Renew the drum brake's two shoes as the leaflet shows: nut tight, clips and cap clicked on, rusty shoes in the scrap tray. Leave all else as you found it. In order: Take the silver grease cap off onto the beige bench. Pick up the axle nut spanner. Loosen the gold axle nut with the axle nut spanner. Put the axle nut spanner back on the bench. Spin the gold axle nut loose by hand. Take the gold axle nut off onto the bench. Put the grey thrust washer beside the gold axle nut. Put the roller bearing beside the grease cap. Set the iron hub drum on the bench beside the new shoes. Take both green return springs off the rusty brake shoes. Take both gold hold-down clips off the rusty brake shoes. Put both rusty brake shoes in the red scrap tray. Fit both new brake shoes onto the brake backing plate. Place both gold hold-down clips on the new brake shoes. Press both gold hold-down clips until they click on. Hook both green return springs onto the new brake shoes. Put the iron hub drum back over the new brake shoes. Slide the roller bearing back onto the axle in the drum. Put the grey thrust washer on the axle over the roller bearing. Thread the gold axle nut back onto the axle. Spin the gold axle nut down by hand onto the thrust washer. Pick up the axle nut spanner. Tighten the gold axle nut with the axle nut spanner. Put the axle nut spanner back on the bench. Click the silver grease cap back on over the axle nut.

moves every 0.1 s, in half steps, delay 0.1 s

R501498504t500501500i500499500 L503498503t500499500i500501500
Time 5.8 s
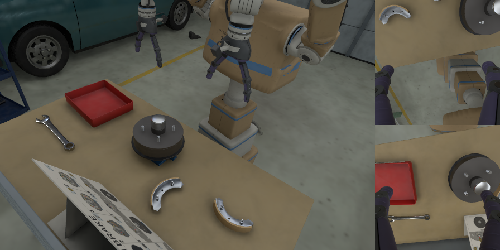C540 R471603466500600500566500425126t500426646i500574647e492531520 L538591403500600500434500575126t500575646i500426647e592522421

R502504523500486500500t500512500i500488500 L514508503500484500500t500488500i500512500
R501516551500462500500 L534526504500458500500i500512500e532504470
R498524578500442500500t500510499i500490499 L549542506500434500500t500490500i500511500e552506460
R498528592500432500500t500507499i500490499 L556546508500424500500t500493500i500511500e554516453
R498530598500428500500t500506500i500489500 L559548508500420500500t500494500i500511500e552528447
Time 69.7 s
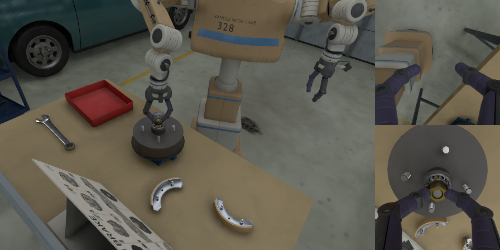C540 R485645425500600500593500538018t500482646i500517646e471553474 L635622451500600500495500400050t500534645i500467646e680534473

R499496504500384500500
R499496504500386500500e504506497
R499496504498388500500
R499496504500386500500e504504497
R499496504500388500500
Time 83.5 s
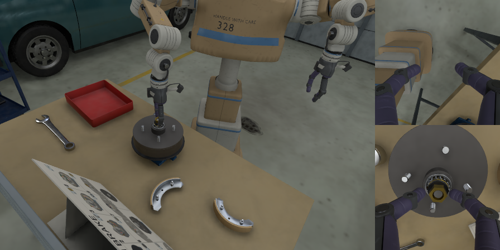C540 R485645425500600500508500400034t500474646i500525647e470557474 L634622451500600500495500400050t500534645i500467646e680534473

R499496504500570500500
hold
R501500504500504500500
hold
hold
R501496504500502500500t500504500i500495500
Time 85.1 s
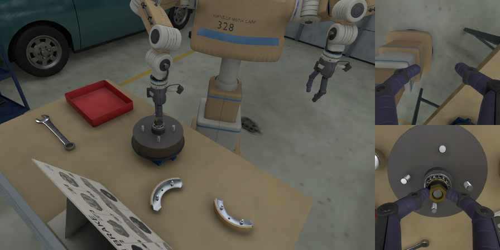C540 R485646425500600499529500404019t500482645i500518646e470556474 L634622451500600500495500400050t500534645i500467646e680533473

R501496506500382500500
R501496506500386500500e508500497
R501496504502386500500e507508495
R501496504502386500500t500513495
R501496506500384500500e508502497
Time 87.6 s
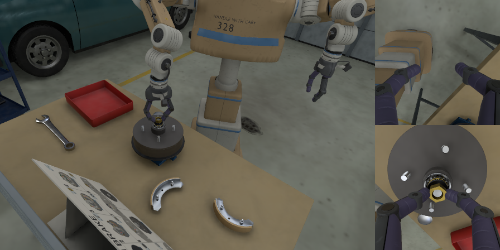C540 R485645425500600500404500471019t500482646i500517646e472551474 L634622451500600500495500400050t500534645i500467646e680534473

Rt500510496i500485495
Rt500504499i500495499
Rt500499500i500501500
Rt500497500i500503499
Rt500495500i500504499
Rt500494500i500505500
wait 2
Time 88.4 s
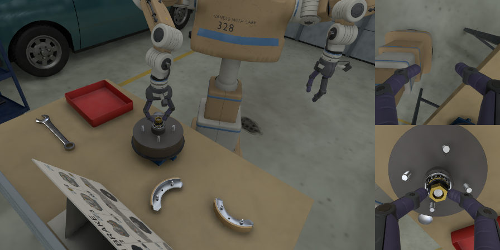C540 R485645425500600500404500471029t500477646i500523646e472551474 L635622451500600500495500400050t500534645i500467646e680534473

R499496504500508500500
R499496504500544500500
R498498502498586500500
R498498502498608500500
R499498504500614500500
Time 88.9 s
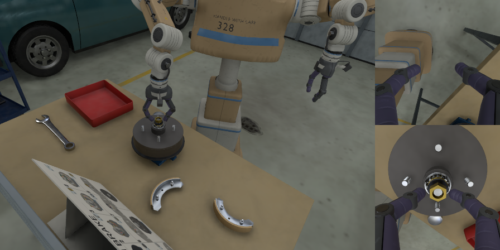C540 R485645425500600500400500500034t500474646i500525647e471552474 L635622451500600500495500400050t500534645i500467646e680534473

R501498504500614498500
R501498504500614500500
R499496504500612500500e506512497
R501498504500612500500e510502497
R501498504500614500500e508498497
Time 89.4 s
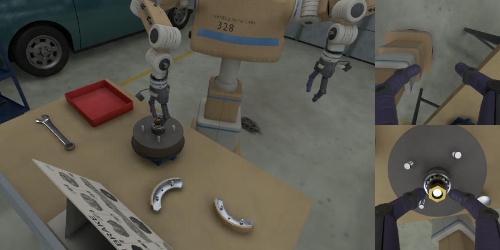C540 R485645425500600500447500585034t500474646i500525647e470557474 L634622451500600500495500400050t500534645i500467646e680534473

R501498504500616500500
R499496504500616500500e506502497
R499498504500614500500e506498497
R500496502500612500500
R501498504500614500500e508504497
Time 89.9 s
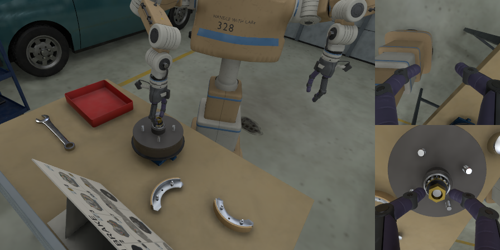C540 R485645425500600500552500585034t500474646i500525647e470557474 L634622451500600500495500400050t500534645i500467646e680534473

R499498504500614500500e506502497
R499498504500612500500e506500497
R499498504500614500500e508502497
R501498504500612500500e508502497
R501496504500614500500e508502497
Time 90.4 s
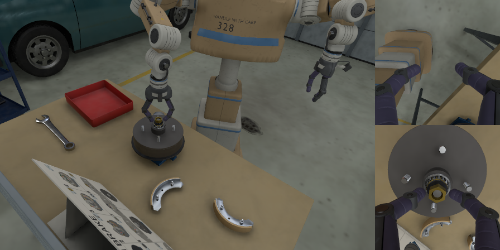C540 R485645425500600500600500502034t500474646i500525647e470557474 L634622451500600500495500400050t500534645i500467646e680534473

R499498504500616500500e508502497
R499498504500614500500
R499498504500612500500e501504496
R499498504500614500500e506496497
R501496504498614500500e508496499
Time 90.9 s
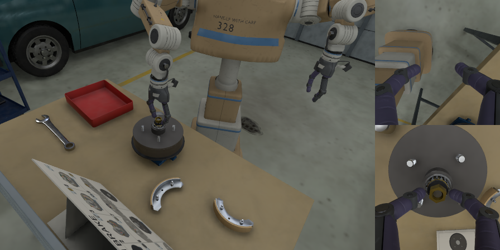C540 R485645425500600500563500422034t500474646i500525647e470557474 L635622451500600500495500400050t500534645i500467646e680534473

R499496504498614500500
R499496504500608500500e501504496
R499498504500570500500
R500498502500530500500
hold
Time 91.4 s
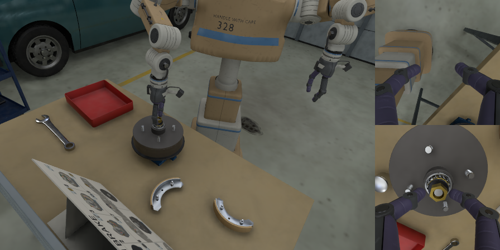C540 R485645425499600500477500403034t500474646i500525647e470557474 L634622451500600500495500400050t500534645i500467646e680533473

hold
R501496504500504500500t500504500i500495500
R501496504500510500500
R501498504500514500500t500504500i500495500
R499500504498516500500t500504500i500495500
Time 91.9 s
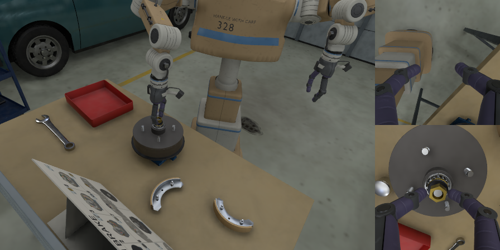C540 R485645425500600500473500404028t500477646i500522647e470557474 L634622451500600500495500400050t500534645i500467646e680533473

R499500504498516500500t500504500i500495500
R499498504500508500500t500504500i500499500
R499498504500466500500t500501500i500498499
R499498504500422500500t500505498i500490496
R499498504500396500500t500510496i500481493e510480499
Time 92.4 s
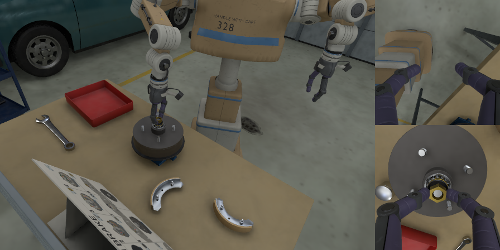C540 R485645425500600500472500404022t500481646i500519647e470558474 L634622451500600500495500400050t500534645i500467646e680533473

R501496504500392500500t500514495i500478491
R501496504500392500500t500513495
R501496504500390500500
R501496504500392500500e512496496
R501496504500392500500
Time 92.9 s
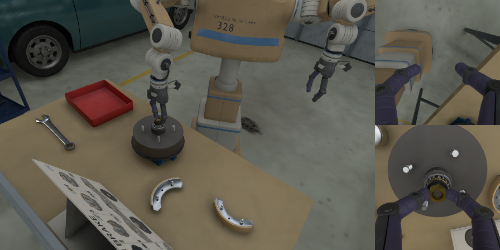C540 R485645425500600499561500421019t500482646i500518646e471553474 L634622451500600500495500400050t500534645i500467646e680534473

R501496504502392500500e504504497
R501496504500392500500e504506497
R501496504500390500500
R501496506500392500500e508502497
R501496504500390500500e504506497
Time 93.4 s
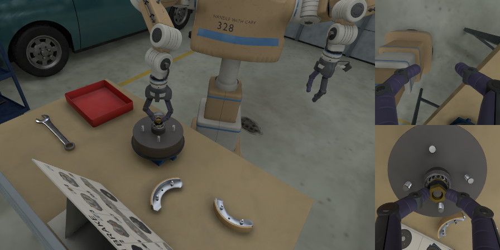C540 R485645425500600500599500515019t500482646i500517646e471552474 L634622451500600500495500400050t500534645i500467646e680534473

R499496504500392500500e504506497
R499496504500394500500e506502497
R499496504500394502500e506504497
R501496504500390502500
R501496504500390500500e508500497
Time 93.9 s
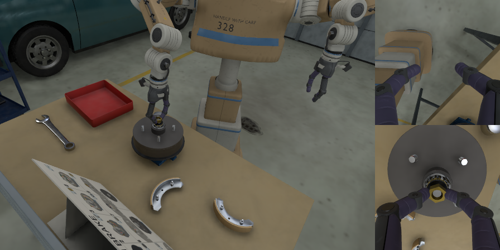C540 R485645425500600500553500585019t500482646i500517646e471552474 L634622451500600500495500400050t500534645i500467646e680534473

R501496504500390500500e504506497
R499496504500390500500e500510498
R501496504500392500500
R501496504500392500500e508500497
R501496504500392500500e506504497
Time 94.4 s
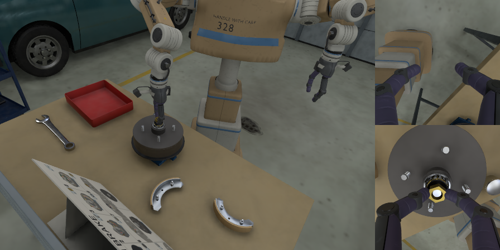C540 R485645425500600500460500592019t500482646i500517646e471552474 L634622451500600500495500400050t500534645i500467646e680534473

R501496504500392500500
R501496504500390500500e506504497
R501496504500390500500t500514494i500480492e502508498
R501496504500390500500
R501496504500398500500
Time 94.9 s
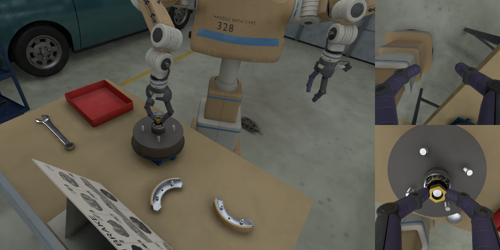C540 R485645425500600500401500510019t500482646i500517646e471552474 L634622451500600500495500400050t500534645i500467646e680534473

R501496504500434500500
R501496504500474500500
hold
hold
Rt500510496i500484494
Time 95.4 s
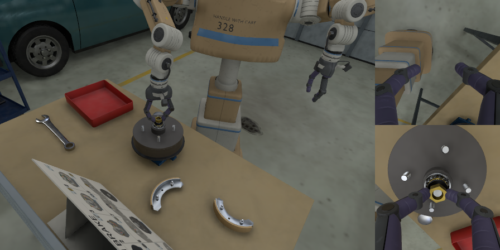C540 R485645425499600500404499472019t500482645i500517647e472550474 L634622451500600500495500400050t500534645i500467646e680534473

Rt500503499i500494499
Rt500499500i500501500
Rt500497500i500503500
R499496504t500495500i500504500
Rt500494500i500506499
hold
Ri500503499
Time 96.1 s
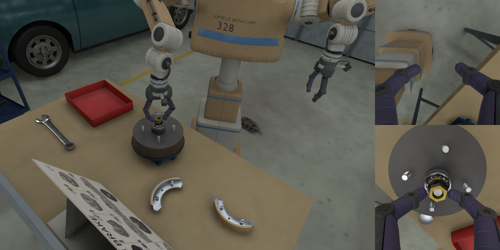C540 R485645425499600500404499472031t500476646i500524647e472550474 L635622451500600500495500400050t500534645i500467646e680534473

R499498504500506500500i500501500
R501498504500544498500
R500498502500586498500
R499498504500608500500
R499498504500612500500
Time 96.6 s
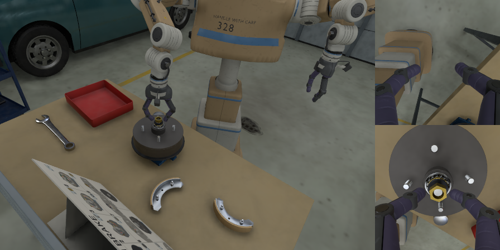C540 R485645425500600500401500511034t500474646i500526646e471552474 L634622451500600500495500400050t500534645i500467646e680534473

R499498504500614500500
R498498502500614500500
R501498504500612500500e510514497
R501498504500614500500e508502497
R501496504500614500500
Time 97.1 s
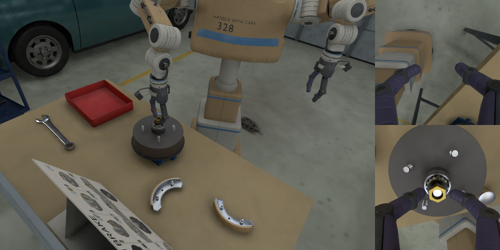C540 R485645425500600500456500590034t500474646i500526646e470557474 L634622451500600500495500400050t500534645i500467646e680534473

R501494504500614500500e508500497
R499500506500612500500e506504497
R499498504500612500500e508502497
R498498502500614500500e505504495
R501498504500614500500e510500497
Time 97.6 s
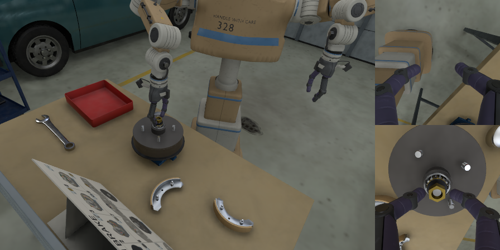C540 R485645425500600500553500585034t500474646i500526646e470556474 L634622451500600500495500400050t500534645i500467646e680533473

R501496504500614500500
R499496504500612500500e508504497
R499498504500614500500e510498497
R500498502500616500500
R499498504500614500500e508502497
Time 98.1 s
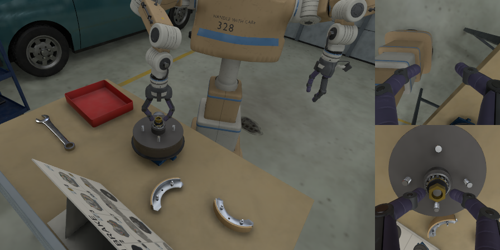C540 R485645425500600500600500491034t500474646i500526646e470557474 L634622451500600500495500400050t500534645i500467646e680534473

R499498506500614500500
R499496504498614500500e506498499
R499500504500612500500
R500496502498612498500e504500499
R499498504500614500500e504496497
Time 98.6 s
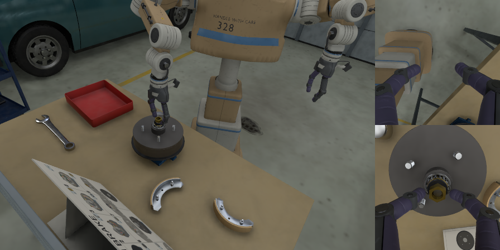C540 R485645425500600500554500416034t500474646i500526646e470557474 L634622451500600500495500400050t500534645i500467646e680534473

R499496504500612500500
R501498504500604500500e503504496
R499500504500568500500
R500496502498528500500
hold
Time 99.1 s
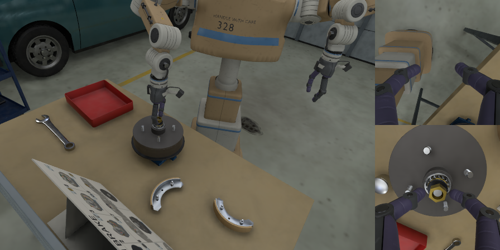C540 R485645425500600500477500403034t500474646i500526646e470557474 L634622451500600500495500400050t500534645i500467646e680533473

R499496504
R499498504500500500500t500504500i500496500
R499498504500506500500
R501498504500510500500t500504500i500496500
R501496504500512498500t500504500i500496500
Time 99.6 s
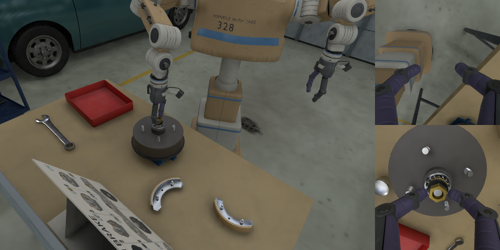C540 R485645425499600500474500403028t500478646i500522646e470557474 L634622451500600500495500400050t500534645i500467646e680533473

R501498504500514498500t500504500i500496500
R499500504500514500500t500504500i500496500
R499500504500506500500t500499500i500499500
R501498504500464500500t500504498i500492497
R499498504500420500500t500510496i500485494e510484499
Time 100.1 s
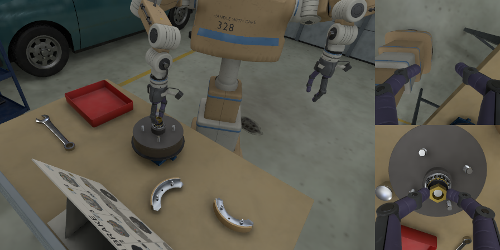C540 R485645425500600500468500405022t500481646i500520647e470558474 L635622451500600500495500400050t500534645i500467646e680533473

R501496504500398500500t500514495i500480492
R501496504500392500500
R501496504500394500500
R501496504500392500500
R501496504500392500500e506498497
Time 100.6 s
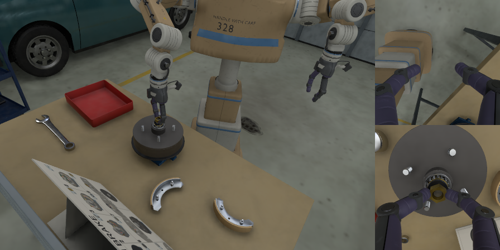C540 R485645425500600500554500416019t500483645i500518646e471553474 L634622451500600500495500400050t500534645i500467646e680534473

R501496504500392500500
R501496504500390500500e506502497
R501496504500392500500e504506497
R501496504500390500500
R501496504500392500500e506502497
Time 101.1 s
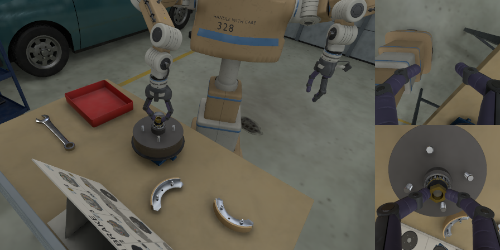C540 R485645425500600500600500497019t500482645i500518646e471552474 L634622451500600500495500400050t500534645i500467646e680534473

R501496504500394500500e504506497
R501496504500392500500
R501496504500390500500e506504497
R501496504500392500500
R501496504500392500500e504506497
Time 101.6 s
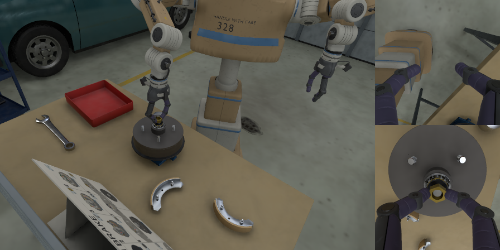C540 R485645425500600500560500580018t500482645i500517646e471552474 L634622451500600500495500400050t500534645i500467646e680534473

R501496506500390500500
R501496506500392500500e504506497
R501496504500392500500e502506498
R501496504500392500500
R501496506500394500500e508502497
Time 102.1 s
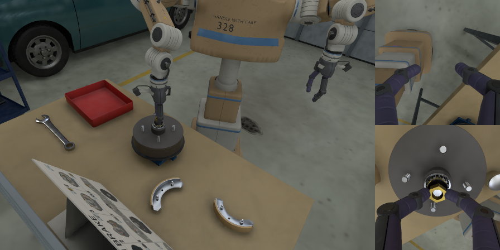C540 R485645425500600500469500595019t500482645i500517646e471552474 L634622451500600500495500400050t500534645i500467646e680534473

R501496504500390500500e504506497
R499496504500390500500e504506497
R499496504500392500500e506504497
R501496506500392500500e506504497
R501496504500392500500
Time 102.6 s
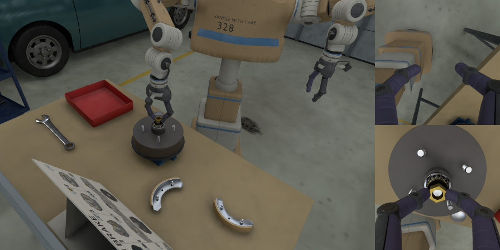C540 R485645425500600500404500529019t500482645i500518646e471552474 L634622451500600500495500400050t500534645i500467646e680534473

R499496504500398500500
R499496504500434500500
hold
hold
hold
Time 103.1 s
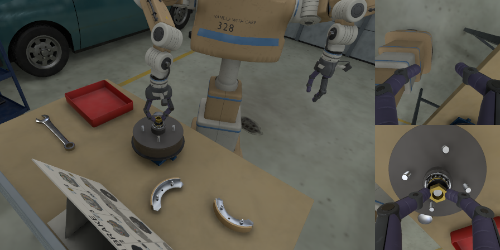C540 R485644425500600500404500471018t500482645i500518646e472550474 L635622451500600500495500400050t500534645i500467646e680534473

Rt500507498i500490497
Rt500501500i500500501
Rt500498500i500502500
Rt500496500i500504500
Rt500494499i500505499
Rt500494500i500505500
Rt500497500i500503500
hold
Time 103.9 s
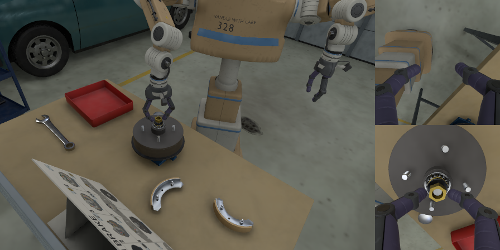C540 R485644425500600500404500472031t500476645i500524646e472550474 L634622451500600500495500400050t500534645i500467646e680534473

R501496504500524500500
R501496504500566500500
R499498504500598500500
R499498504500610500500
R499498504500614500500
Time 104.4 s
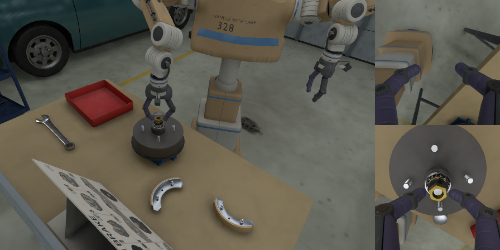C540 R485644425500600500401500511033t500475646i500525646e471552474 L635622451500600500495500400050t500534645i500467646e680534473

R501498504500616500500
R501498504500614500500
R499498504500612500500e506512497
R499498504500612500500e506502497
R501498504500612500500
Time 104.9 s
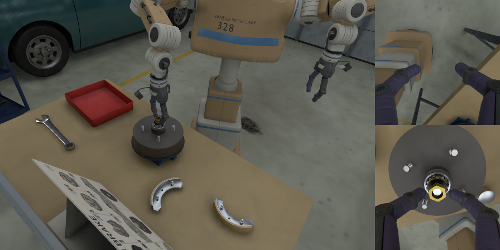C540 R485644425500600500465500594033t500475646i500525646e470556474 L634622451500600500495500400050t500534645i500467646e680534473

R501498504500614500500e508502497
R499498504500614500500e508498497
R500496502500614500500e510496497
R501498504500614500500
R501500504500614500500e506508497
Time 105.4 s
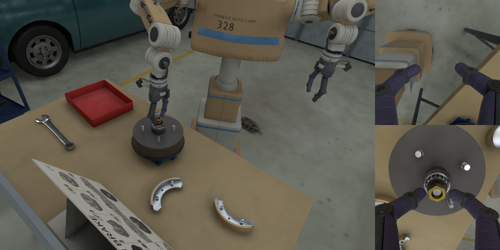C540 R485644425500600500552500585033t500475646i500525646e470556474 L634621451500600500495500400050t500534645i500467646e680533473

R499496504500614500500e506500497
R499496504500614500500
R499498504500612500500e506504497
R501498504500614500500e508498497
R501496504500614500500
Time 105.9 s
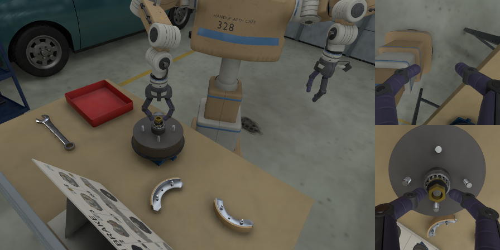C540 R485644425500600500600500501033t500475646i500525646e470557474 L634622451500600500495500400050t500534645i500467646e680533473

R499496504500614500500e506500497
R499498504500614500500e508498497
R500496502500612500500
R501498504500614500500e506502497
R499500504500612500500e504496497
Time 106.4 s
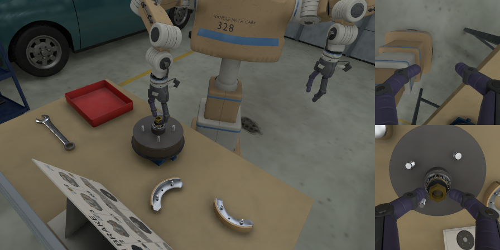C540 R485644425500600500554500416033t500475646i500525646e470557474 L634622451500600500495500400050t500534645i500467646e680534473

R499498504498614500500
R499496504498590500500
R499498504500546500500
hold
hold
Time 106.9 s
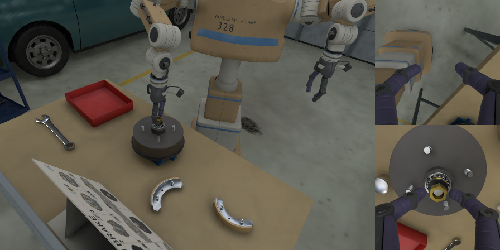C540 R485644425500600500477500403033t500475646i500525646e470558474 L634622451500600500495500400050t500534645i500467646e680534473

hold
R499498504500502500500t500504500i500495500
R499498504500506500500
R501498504500506500500t500504500i500495500
R501498504500506500500t500504500i500495500
